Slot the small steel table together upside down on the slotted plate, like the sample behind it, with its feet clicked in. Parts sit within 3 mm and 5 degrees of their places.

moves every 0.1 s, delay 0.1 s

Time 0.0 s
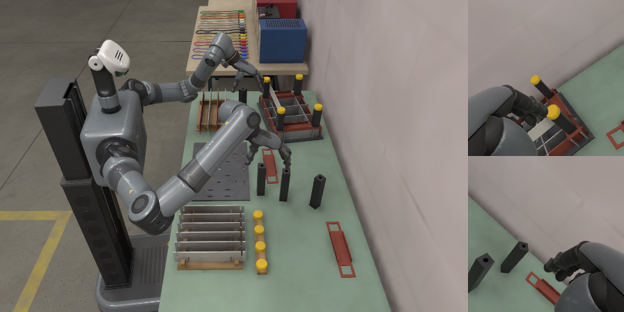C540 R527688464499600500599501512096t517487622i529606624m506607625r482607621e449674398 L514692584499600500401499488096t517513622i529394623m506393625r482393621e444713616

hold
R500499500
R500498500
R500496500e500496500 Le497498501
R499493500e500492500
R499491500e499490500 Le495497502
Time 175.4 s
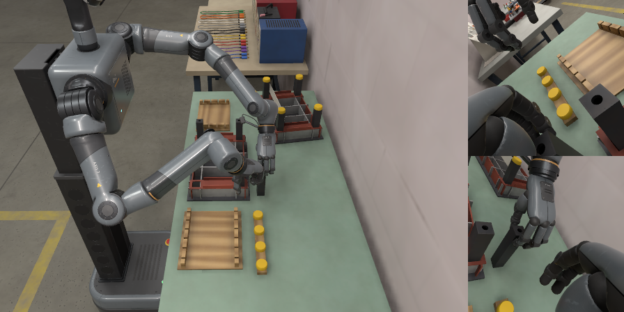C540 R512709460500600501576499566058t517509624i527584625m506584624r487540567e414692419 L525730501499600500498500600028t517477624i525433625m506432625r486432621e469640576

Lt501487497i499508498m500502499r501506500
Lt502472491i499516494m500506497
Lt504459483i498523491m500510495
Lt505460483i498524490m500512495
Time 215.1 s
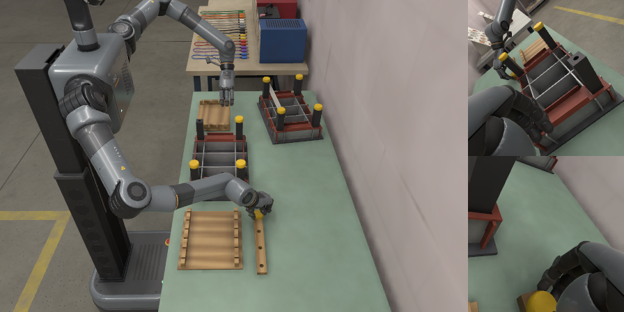C540 R522756470499600501576500565028t517525623i526570625m506570625r487540560e432675411 L488720607499600499498500600044t517484624i526423624m506423625r485423621e422618638

R497467504500498500500
R494459511500497500500
R491454518500495500500t504537485r500501499
R489451522500494500500
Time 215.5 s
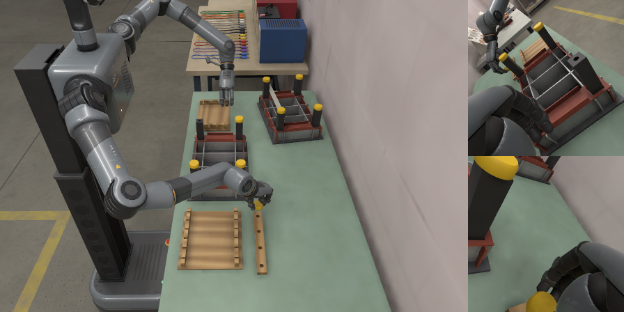C540 R521742472500600501575500567029t517525623i526570625m506570625r487541557e431669407 L488720607499600500498500600044t517484624i526423624m506423625r485423621e422618637

R488449523500493500500 L499500501
R486449523500493501500e507478493
R485451524500493501500e509479496
R483459530500492501500
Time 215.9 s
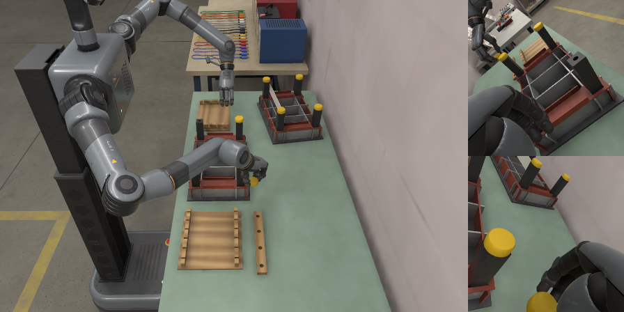C540 R516720481500600501568499573028t516524623i526569625m506570625r487542557e432661403 L488720607499600499498500600044t517484624i526423624m506423625r485423621e422618638

R479470537500489500500
R475484544500487500500 L501500499
R473494548500486500500
R472500549500486501500
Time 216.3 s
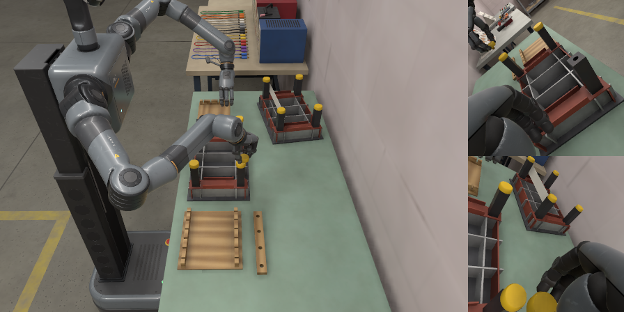C540 R507707496500600500556500583028t516524623i526569625m506570625r487542557e437658405 L488720607499600500498500600044t517484624i526423624m506423625r485423621e422618638

R472500549500486501500
R472500549501486500500
R472501549501486500500
R472502549500486500500
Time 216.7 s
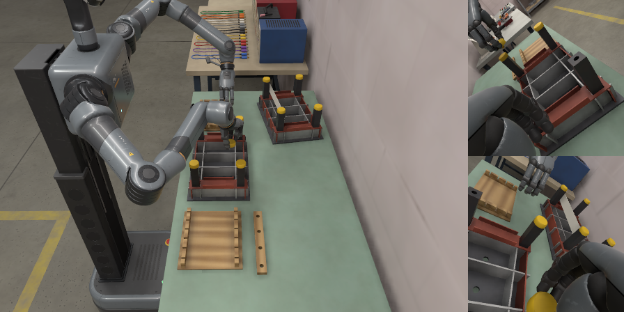C540 R496707515500600500540500592028t516524623i526569625m506570625r487542557e445663414 L488720607499600500498500600044t517484624i526423624m506423625r485423621e422618638

R472502549500486500500t506537485r500501500
R472501549501487500500
R472501549501487500500
R472501548500486500500
